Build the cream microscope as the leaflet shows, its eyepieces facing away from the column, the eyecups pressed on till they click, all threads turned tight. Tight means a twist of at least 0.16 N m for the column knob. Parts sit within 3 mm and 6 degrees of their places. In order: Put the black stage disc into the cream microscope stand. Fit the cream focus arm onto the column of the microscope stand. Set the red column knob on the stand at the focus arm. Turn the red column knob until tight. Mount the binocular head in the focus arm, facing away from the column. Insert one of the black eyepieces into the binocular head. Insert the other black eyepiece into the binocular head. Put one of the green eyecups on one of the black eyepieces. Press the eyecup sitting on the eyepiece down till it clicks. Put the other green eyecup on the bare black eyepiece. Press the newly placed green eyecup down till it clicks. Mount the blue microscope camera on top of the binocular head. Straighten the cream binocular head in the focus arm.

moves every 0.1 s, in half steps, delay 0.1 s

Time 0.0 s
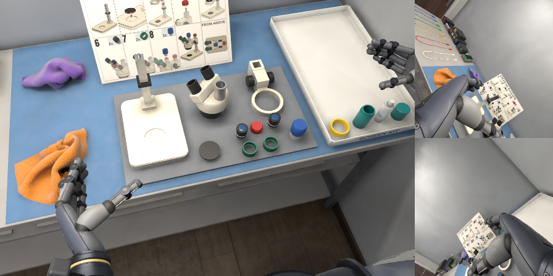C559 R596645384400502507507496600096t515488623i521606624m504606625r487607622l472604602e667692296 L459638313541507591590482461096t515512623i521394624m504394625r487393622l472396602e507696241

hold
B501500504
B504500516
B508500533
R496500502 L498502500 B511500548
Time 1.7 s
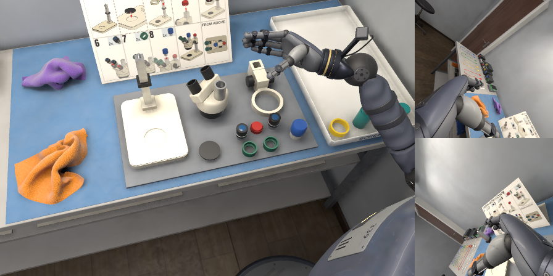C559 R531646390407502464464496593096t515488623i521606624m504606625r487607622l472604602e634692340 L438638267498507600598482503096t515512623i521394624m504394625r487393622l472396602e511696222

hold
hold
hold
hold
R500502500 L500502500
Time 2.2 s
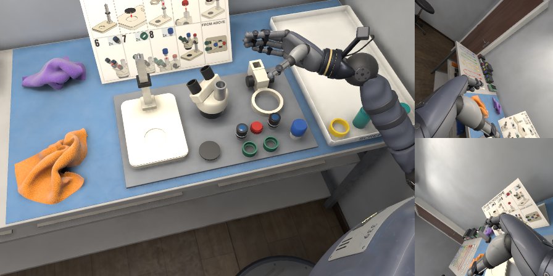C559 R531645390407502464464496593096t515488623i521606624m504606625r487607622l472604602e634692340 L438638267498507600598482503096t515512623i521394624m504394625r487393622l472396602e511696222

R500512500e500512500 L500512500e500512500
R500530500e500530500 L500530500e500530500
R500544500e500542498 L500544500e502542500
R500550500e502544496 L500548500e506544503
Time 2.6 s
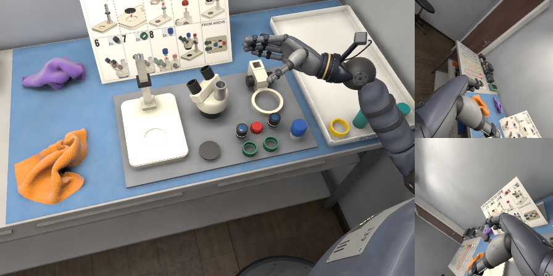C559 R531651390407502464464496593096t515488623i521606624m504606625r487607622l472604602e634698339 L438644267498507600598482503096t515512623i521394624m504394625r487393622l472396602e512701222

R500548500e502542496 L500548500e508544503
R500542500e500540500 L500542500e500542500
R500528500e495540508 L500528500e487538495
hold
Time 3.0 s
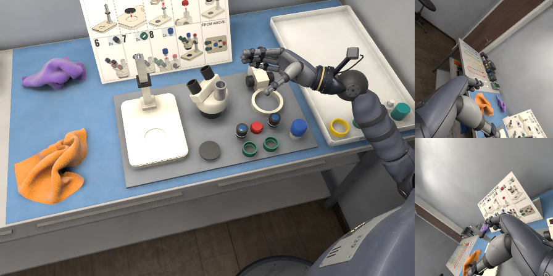C559 R531660390407502464464496593096t515488623i521606624m504606625r487607622l472604602e634707340 L438653267499507600598482503096t515512623i521394624m504394625r487393622l472396602e512711222

hold
hold
hold
hold
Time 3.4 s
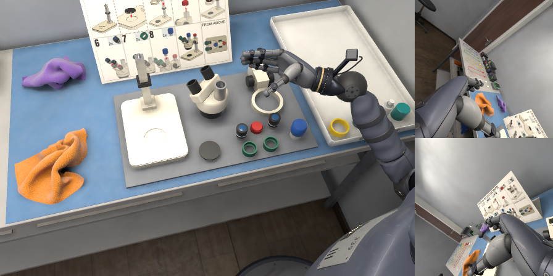C559 R531660390407502464464496593096t515488623i521606624m504606625r487607622l472604602e634707340 L438653267498507600598482503096t515512623i521394624m504394625r487393622l472396602e511711222

hold
Rr500497501
Ri501500500m501500500r500476499l501488505
Ri502500500m502500500r501442481l504457504
Ri502500500r502441455l507438480
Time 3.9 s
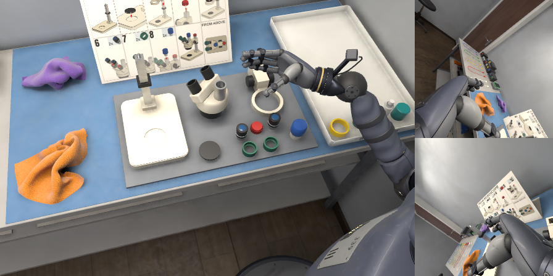C559 R531660390407502464464496593096t515488623i522605624m505606625r487576619l473587608e634707340 L438653267498507600598482503096t515512623i521394624m504394625r487393622l472396602e511711222

Rr502463451l506451456
Rr501490468l503479457
Rr501499489l500498479
Rl500500495
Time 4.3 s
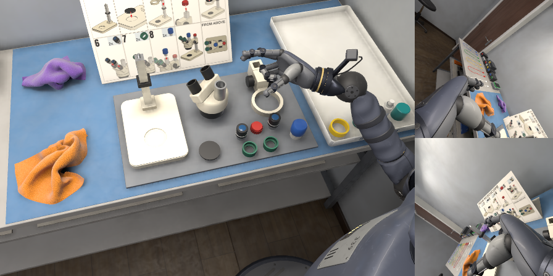C559 R531660390407502464464496593096t515488623i523606624m506606625r490540570l478538563e634707340 L438653267498507600598482503096t515512623i521394624m504394625r487393622l472396602e511711222

Rr500500498l501500498
Rr500501496l500501496 Lr500504501
Rr500500498l501500498 Li501500500m501500500r500524499l501512505
Rr500500498l500500499 Li502500500m502500500r501557481l505543504
Rr500500499l500500499 Li502500500r502559455l507562480
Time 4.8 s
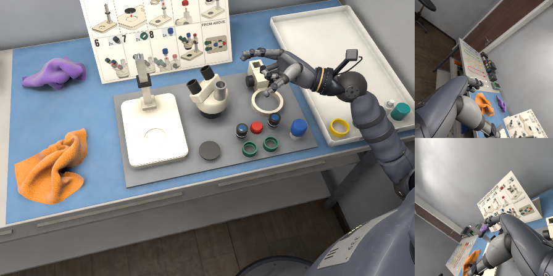C559 R531660390407502464464496593096t515488623i523606624m506606625r490540567l479538560e634707340 L438653267498507600598482503096t515512623i522395624m505394625r487410622l473404606e511711222

Rl500501499 Lr502537451l505549456
Ll503521459
Lr501501489
Ll500499492
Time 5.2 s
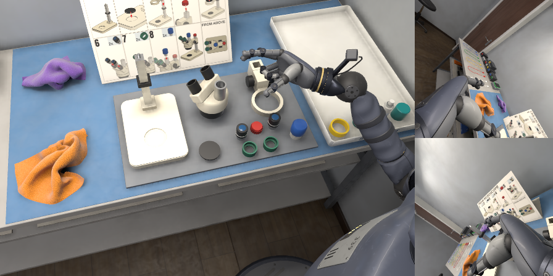C559 R531660390407502464464496593096t515488623i523606624m506606625r490540566l479539559e634707340 L438653267498507600598482503096t515512623i523394624m506394625r489460571l479462566e511711222

Rt500505501i500492501m500494500 L500500504t500495501i500509501m500506500r500499495l500499495
R498504498504498496500t500512501m500488500 L499500512498506502500t500488501i500515501m500512500r500499496
R493508493509494491500t500508501i501493501m500488500 L499500528495512506500t500488501i501514500m500512500
R487514491516490486500t500506500i501495500m500495500 L495502548495518510500t500487500i501511500m500512500
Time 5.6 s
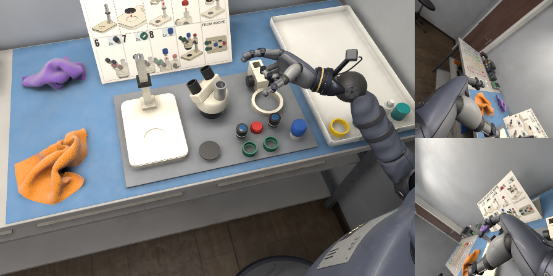C559 R531661389407505463462495593086t515496624i523598625m506598625r490540566l479539559e634707341 L438654269501508600599483500084t515504624i523407626m506403625r490460567l479461560e510711222

R483518490522488480500t500503500i500498500 L493502566493524511500t500488500i500505500m500512500
R479522488525486476500t500517501i499492501m500493500r500500498l500500499 L494502576491530511500t500494500i500506500m500510500
R477522486525484476500t500502500i499500500m500499500r500500499l500500501 L493502582489532513500t500495500m500505500
R478522484527484477500i500499500m501500500 L493502582488532515500t500492500i500504500m500503500r500500499
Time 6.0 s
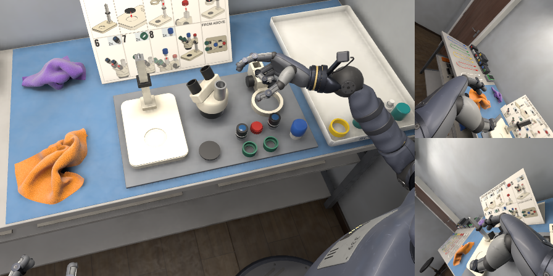C559 R527666386414525456452487587070t515507625i523592626m506591625r490540565l479539559e636702350 L437654284520515597598491481061t515492624i524416625m506416625r490460566l479461560e500708223

R480522484527484477500r500500501l500500501 L493502584490532515500t499500500i500501500m500501500
R480522484527484475500 L493502584491532513500t500493500i500504500m500504499e437478525
R478522484527484475500 L493500584489532513500t500501500i500500501m501500500e435474529
R478524484527484477500t500499500 L493500584489532513500i500499500
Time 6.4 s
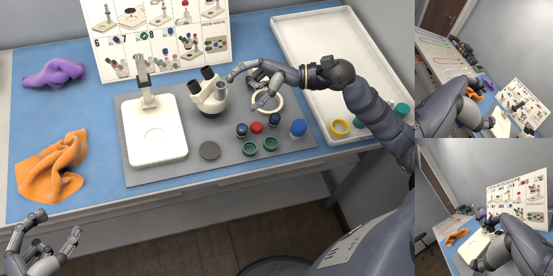C559 R523672383426549454439480577076t515501624i523592626m507593625r490540566l479539560e634697359 L437655302541525588591498458052t515487624i524419625m506419625r490460566l479461559e486703228

R478524482525484476500 L493502584490532515500
R478522482525484476500 L495502584490532515500
R476522483527484477500 L495500586491532513500
R476524481527484477500 L495500586489532513500
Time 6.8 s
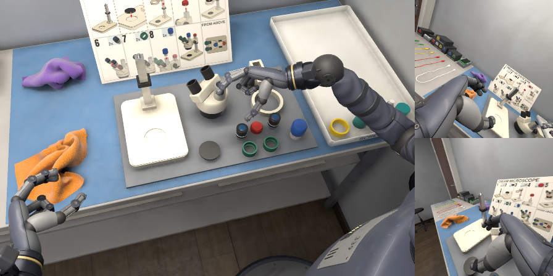C559 R518678379442570457427479565077t515501624i523592626m507593625r490540566l479539560e629692367 L436656319558537573577503437056t515488624i524418625m507418625r490460566l479461559e472695237

R476522481527484477500 L495500586488532515500
R478522480527484477500 L495500586490530515500
R478524480527486477500 L495500588491530513500
R476524481525486474500 L497502588491532513500
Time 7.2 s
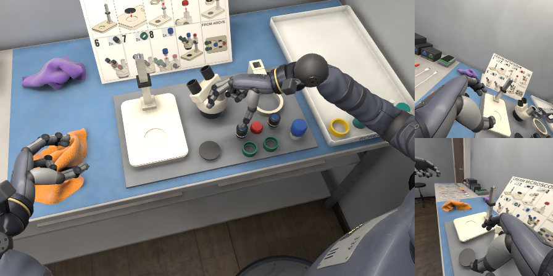C559 R514684375461586467416481551077t515501624i523592626m507593625r490540566l479539560e621689373 L436657337569549554560505420056t515488624i524418625m507418625r490460566l479461559e461684251

R476524481525484474500 L497502588490532515500
R476524479527484477500 L497500588490532515500
R476526479527484477500 L499500586490530515500
R478526480527484477500 L499500580491528513500
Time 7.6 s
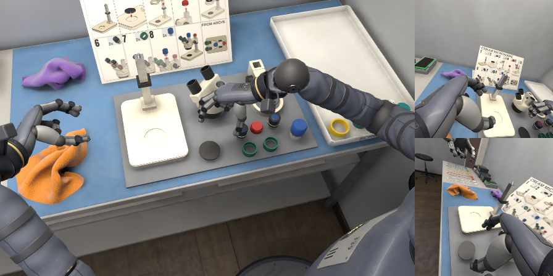C559 R509690371481597482408489538077t515501624i523592626m507593625r490540566l479539560e609685377 L435658356574559532537503407056t515488624i524418625m507418625r490460566l479461559e456668271

R478528480524486478500 L499500570491524511500
R482536482520488482500 L499500550495518510500
R487540487516490486500 L501502528497510506500
R493536491 L501502510498504502500
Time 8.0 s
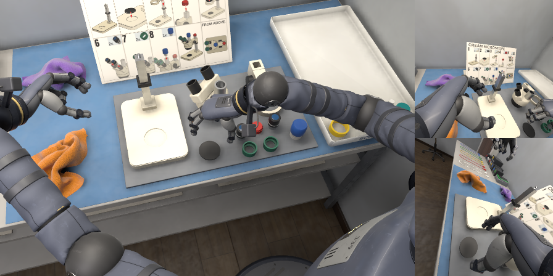C559 R505697368498600497404499527077t515501624i523592626m507593625r490540566l479539560e601683377 L435658368573566516521500402056t515488624i524418625m507418625r490460566l479461559e456652285

R496526496502498498500 L500500502
R500514498
hold
R500500500500500500500 L500500500
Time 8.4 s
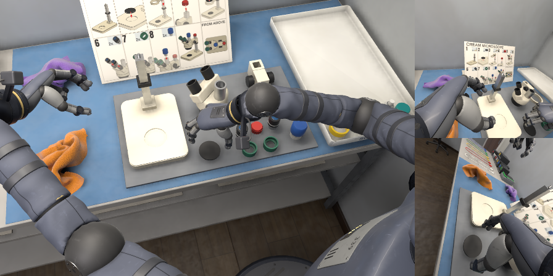C559 R505702368500600500403500525077t515501624i523592626m507593625r490540566l479539560e601684376 L435658369573567514519500402056t515488624i524418625m507418625r490460566l479461559e456651285

hold
R500502500
R500512500
R502524502
R502536502
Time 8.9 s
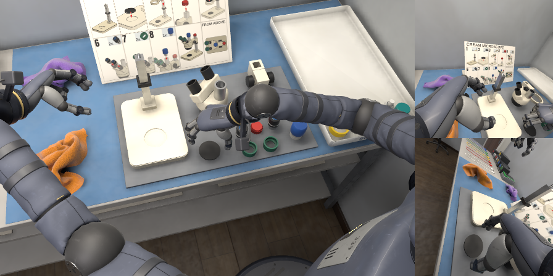C559 R505704368500600500403500525077t515501624i523592626m507593625r490540566l479539560e602685376 L435658369573567515520500402056t515488624i524418625m507418625r490460566l479461559e456651285

R500540502
R500534502
R500526500
R500516500502500500500
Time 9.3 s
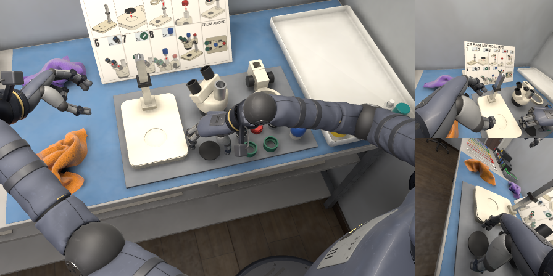C559 R505712368500600500403500525077t515501624i523592626m507593625r490540566l479539560e604688374 L435658369573567515520500402056t515488624i524418625m507418625r490460566l479461559e456652285

R500508500
hold
hold
Rt500502500m500498500
Rt500510500i500492500m500490500
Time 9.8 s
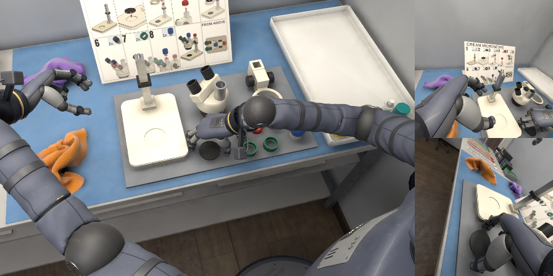C559 R505713368500600501403500525077t515501624i523592626m507593625r490540566l479539560e604688374 L435658369573567515520500402056t515488624i524418625m507418625r490460566l479461559e456652285

Rt500512500i500490500m500488500
Rt500512500i500490500m500488500
Rt500504500i500496500m500495500
Rt500498500i500496500m499500500
